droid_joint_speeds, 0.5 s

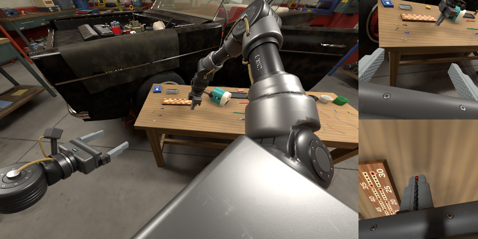R joints -55 137 6 96 -23 15 -98, 524 -505 34, 15 4 -99, -81 58 -10, 4. L joints 60 28 -50 137 -63 -31 -74, 443 -17 210, 37 -83 -41, -91 -42 4, 110. Torso joints 588. Camera 111 -50 564, 53 -43 -73, -64 -77 0

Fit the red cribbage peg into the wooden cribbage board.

[0.06, -0.19, 0.09, 0.18, -0.45, -0.62, 1.78, 1.00, 0.00, 0.00, 0.00, 0.01, 0.00, 0.00, 0.00, 0.00, 0.000]
